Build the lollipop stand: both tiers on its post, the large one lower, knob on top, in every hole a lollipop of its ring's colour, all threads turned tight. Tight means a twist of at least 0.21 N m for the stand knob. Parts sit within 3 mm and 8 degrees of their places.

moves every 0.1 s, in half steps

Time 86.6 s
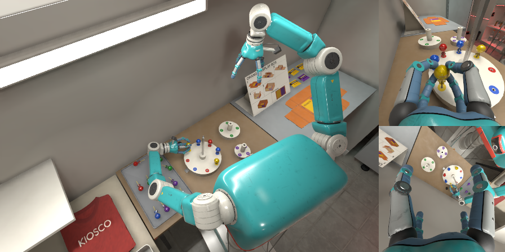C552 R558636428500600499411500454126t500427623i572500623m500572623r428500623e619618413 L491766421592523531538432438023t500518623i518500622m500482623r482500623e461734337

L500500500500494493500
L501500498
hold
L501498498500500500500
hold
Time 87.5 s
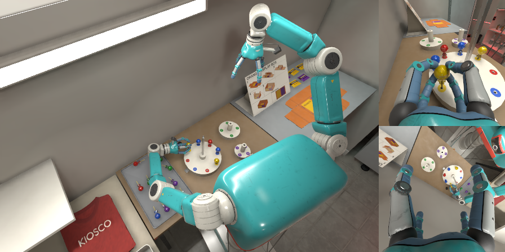C552 R558636428500600499411500454126t500427623i572500623m500572623r428500623e619618413 L491766421592521533538431438023t500518623i518500622m500482623r482500623e462735337

L502504497
L501506498
L501508498
L501508498
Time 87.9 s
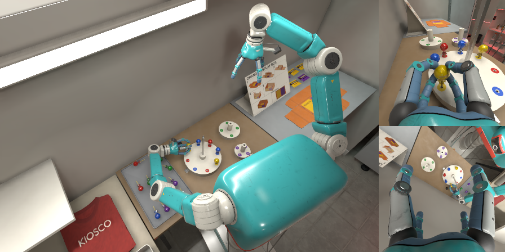C552 R558636428500600499411500454126t500427623i572500623m500572623r428500623e619618413 L491768421592520533537432437023t500518623i518500622m500482623r482500623e463736337

L501508498
L503506499
L501508498
L501508498
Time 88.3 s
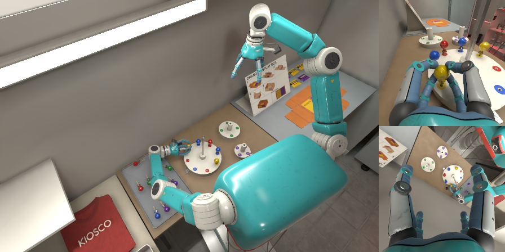C552 R558636428500600499411500454126t500427623i572500623m500572623r428500623e619618413 L491770421592520533537432437023t500518623i518500622m500482623r482500623e464736338

L501508498
L501508498
L501506498
L501502498
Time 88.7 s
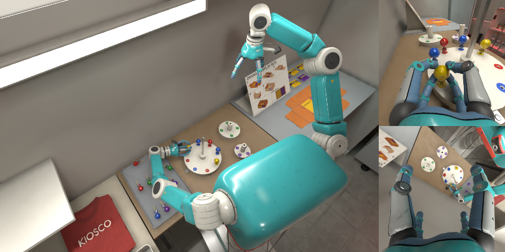C552 R558636428500600499411500454126t500427623i572500623m500572623r428500623e619618413 L491773421592520533537432437023t500518623i518500622m500482623r482500623e465736339

hold
L501498498
hold
Lt500487493i482501491r518501490
Li482501491r518501490
Lt500493497i491501496m500510496r509501496
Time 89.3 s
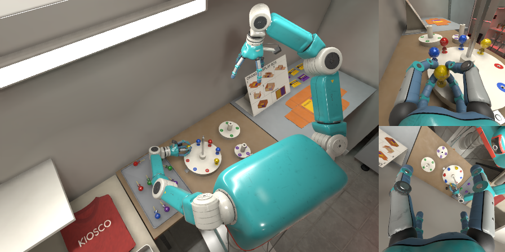C552 R558636428500600499411500454126t500427623i572500623m500572623r428500623e619618413 L491773421592520533537432437023t500518622i518500622m500482623r482500622e465736340

L499496497t500500501i499500500m500501500r500500501
L498494496500502500500t500502500i501500500m500499500r498500500
L495494497502502501500t500503500i502500500m500497500r497500500
L491492496502504504500t500503499i503500499m500497499r497500499
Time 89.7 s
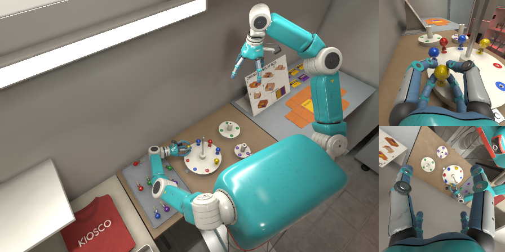C552 R558636428500600499411500454126t500427623i572500623m500572623r428500623e619618413 L491773420592520532537432437028t500520623i520500623m500479624r479500623e465736340

L482488490503506509500t500505500i505500500m500495500r496500500
L471484485504510515500i505500500m500495500r496500500e477476499
L461480479505514521500m500497500e469468499
L444476465510520528500e459464489
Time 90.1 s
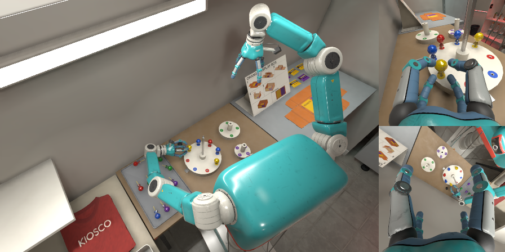C552 R558636428500600499411500454126t500427623i572500623m500572623r428500623e619618413 L486771418592528527539437433036t500525623i524500623m500475623r475500623e461731340

L425476447512528539500
L412476431515534546500
L410480422516534547500
L411486418515534546500
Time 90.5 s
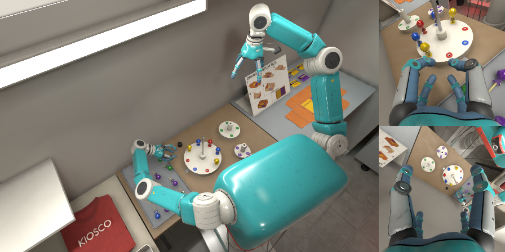C552 R558636428500600499411500454126t500427623i572500623m500572623r428500623e619618413 L467766403582556511539459417037t500525623i526500623m500475623r474500623e449722332

L411490413514532548500
L412494412512532547500e455456431
L414498413512534547500e462454431
L415500416512534547500
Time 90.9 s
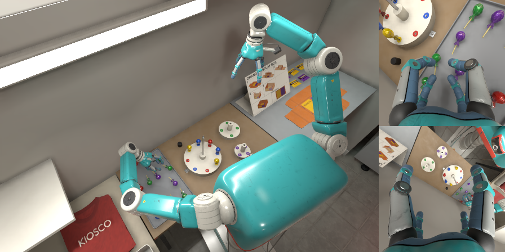C552 R558636428500600499411500454126t500427623i572500623m500572623r428500623e619618413 L446766384558581500527480406037t500525623i526500623m500475623r474500623e439712317

L416502414512536547500
L420506419512536547500
L430508429511538548500
L448508445510534546500
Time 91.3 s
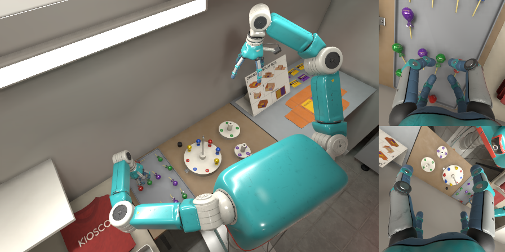C552 R558636428500600499411500454126t500427623i572500623m500572623r428500623e619618413 L428768367525597496504495400037t500525623i526500623m500475623r474500623e435704301

L466508465509528537500
L482508480508520527500
L493504493506514516500
L499502497503508509500
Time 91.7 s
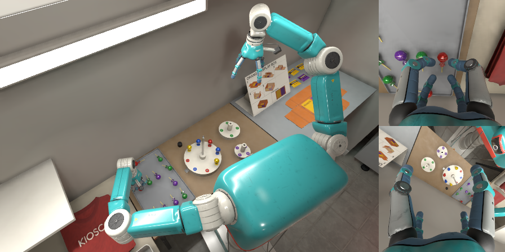C552 R558636428500600499411500454126t500427623i572500623m500572623r428500623e619618413 L423770362503600500488500401037t500525623i526500623m500475623r474500623e435701293

L501500498501502506500
L501498498501500503500
hold
hold
hold
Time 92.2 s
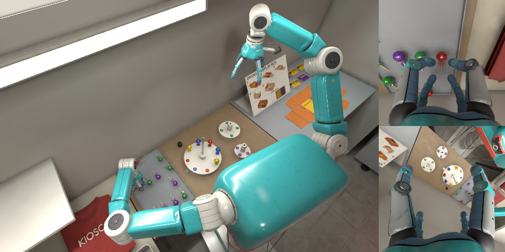C552 R558636428500600499411500454126t500427623i572500623m500572623r428500623e619618413 L422771362500600500486500401037t500525623i526500623m500475623r474500623e435700292

L501516498
L501534498
L501548498
L501554498
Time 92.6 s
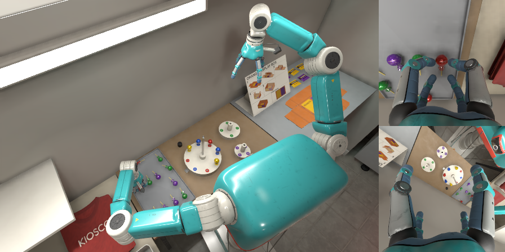C552 R558636428500600499411500454126t500427623i572500623m500572623r428500623e619618413 L422777362500600500486500401037t500525623i526500623m500475623r474500623e436704293

L501546498
L501530498
L501516498
L501506498
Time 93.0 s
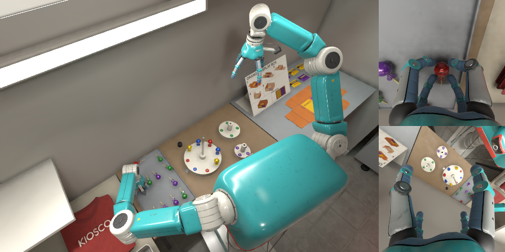C552 R558636428500600499411500454126t500427623i572500623m500572623r428500623e619618413 L423785362500600500487500401037t500525623i526500623m500475623r474500623e437708294

hold
hold
Lt500496500i497500500m500504500r504500500
Lt500495500i496500500m500505500
Lt500495500r505500500
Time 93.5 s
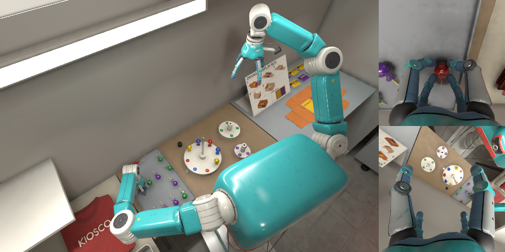C552 R558636428500600499411500454126t500427623i572500623m500572623r428500623e619618413 L423786362500600500487500401031t500522623i523500623m500478623r477500623e437709294

Lt500495500i496500500m500505500r505500500
Lt500495500i496500500m500505500r505500500
Lt500499500i498500500m500503500r505500500
Li501500500m500500499r505500500
Lt500495498i495500498m500506498r504500498
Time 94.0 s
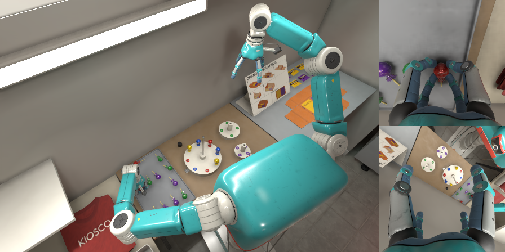C552 R558636428500600499411500454126t500427623i572500623m500572623r428500623e619618413 L423786362500600500487500401027t500520624i522500624m500480624r481500624e437709294

Lt500489495i487500494m500513494r511500494
Lt500488495i484500493m500516493r513500493
L501496498498500499500
L503488499498498496500
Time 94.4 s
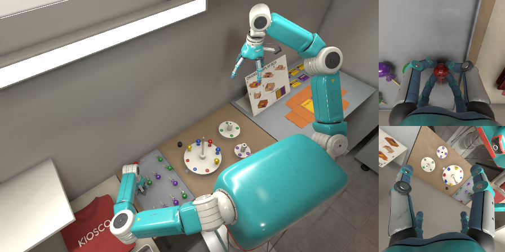C552 R558636428500600499411500454126t500427623i572500623m500572623r428500623e619618413 L423786362500600500487500401024t500518623i521500623m500481623r483500622e437709295

L506476502494496491500t500489495i485500494m500516493
L517456504488492485500r513500494
L535442509482488476500i484500493
L565438515480486469500t500488494m501517492r514500493
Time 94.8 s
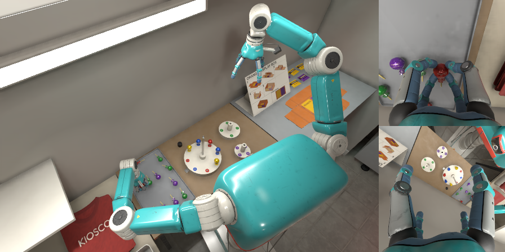C552 R558636428500600499411500454126t500427623i572500623m500572623r428500623e619618413 L427777363512599492492493401024t500518623i521500623m500481623r483500623e436707298

L594440522479484464500m501517492e498496542
L607450527479482464500i483500492m501517492
L612462527479484467500t500486494i481500491m501519491r516500492
L616472528480486469500t500486493i480500490m501520490r517500491
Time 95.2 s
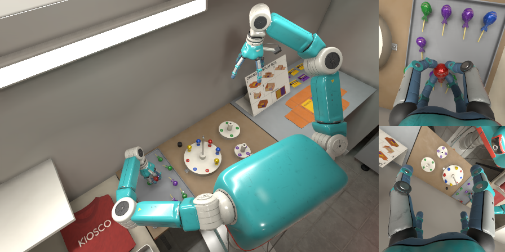C552 R558636428500600499411500454126t500427623i572500623m500572623r428500623e619618413 L450767368539590480500478402024t500518623i521500623m500481623r483500622e436708307

L618478529480488469500m501521490
L620484530480490469500m501521490
L619488532480490469500m501520490
L619492532480490469500
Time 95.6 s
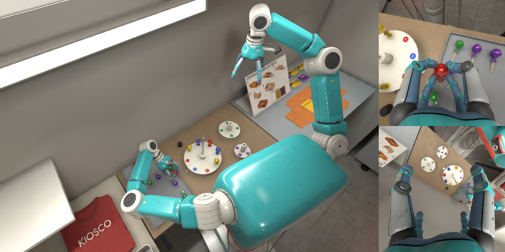C552 R558636428500600499411500454126t500427623i572500623m500572623r428500623e619618413 L476763375560575471502463407024t500518623i520500623m500481623r483500622e441716318

L619496532477490470500
L617500533474490468500m501520489
L616504532472490467500m501520489
L607508531470490465500m501520489
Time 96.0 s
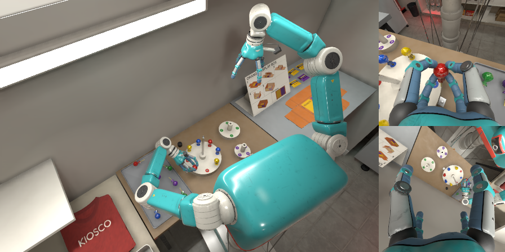C552 R558636428500600499411500454126t500427623i572500623m500572623r428500623e619618413 L499763381576555464498448415024t500518623i520500623m500481623r483500622e452727330

L593512527470490465500m501520490e559542542
L563512518477492470500m501520490
L532508510483492479500m501520490
L513506502490494486500m501520490
